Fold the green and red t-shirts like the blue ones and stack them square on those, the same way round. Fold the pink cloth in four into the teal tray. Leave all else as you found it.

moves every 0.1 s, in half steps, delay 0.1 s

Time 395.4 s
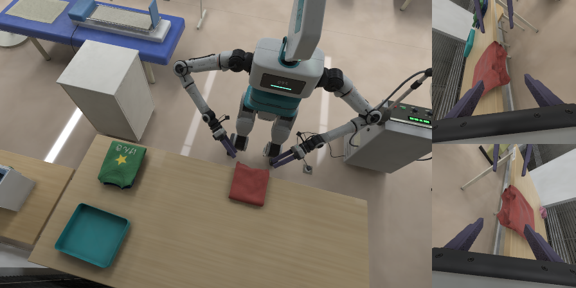C563 R535826399561543433485423438100e458754494 L590826386415542469515577562100e712768431

R479502488498492493500 L512502479502506505500
L508502490501504503500
R500502500500498500500
hold
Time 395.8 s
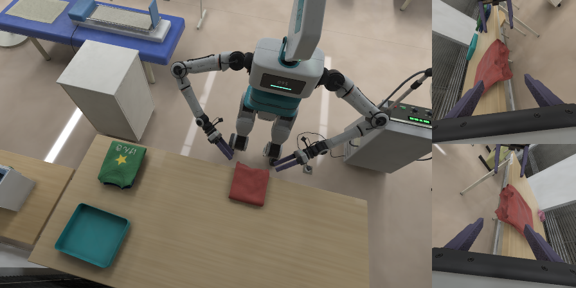C563 R532827397566539435484423438100e457752490 L592826382412539472515577562100e712761424

hold
R500500500
hold
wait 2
R497504490493500502500 L497506492493500502500
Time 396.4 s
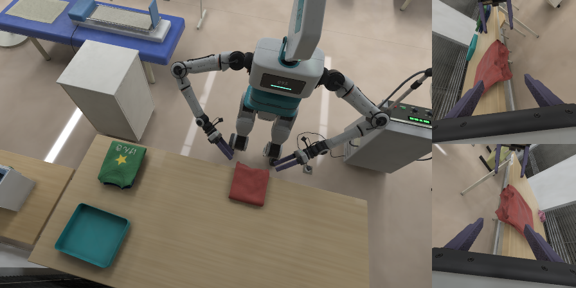C563 R532827397566539436485423438100e457752490 L592827382412540473515577562100e711761424

R495510481486500503500 L495510481486500503503
R494516470476500506500e509532486 L493516469476500506500
R493518463471500508503e513540482 L490518464469500507500
R492518465469500507500e517544485 L490518466469500507500
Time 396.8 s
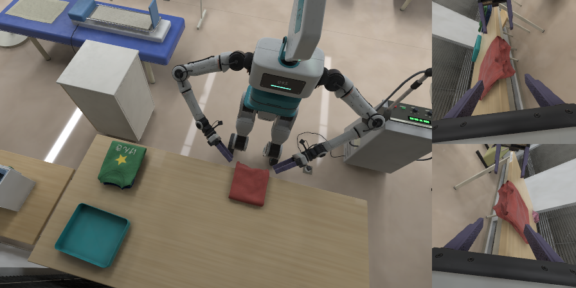C563 R530830391564531430488414451100e459759487 L591830377411531467512586549103e708769426

R493514469467502507504 L491512469469500507500
R495508474467502509500 L492508476467500507500
R500504478471502508500 L492504482469500507500
R509500482483500504500 L483500489
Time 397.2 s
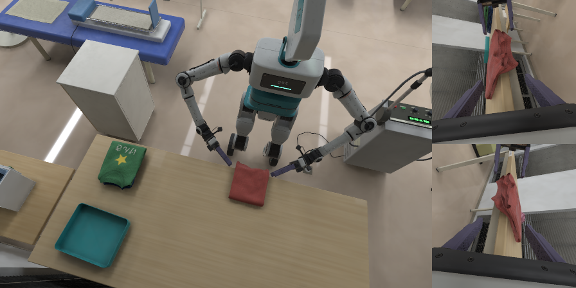C563 R530832385563517424493404473104e463768485 L589832371409517462507596527103e703777427

R522500483 L474500494496498500500
R535500481 L462500498
R543500482 L453502505e474522494
R542500486 L457500507e476518491
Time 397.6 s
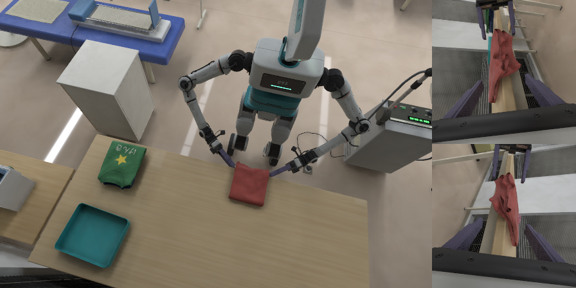C563 R536832381563516424494403475104e466772483 L581832371410516461506597525103e699782427

R531500491 L467500507
R519500496 L481500504
hold
L500500500
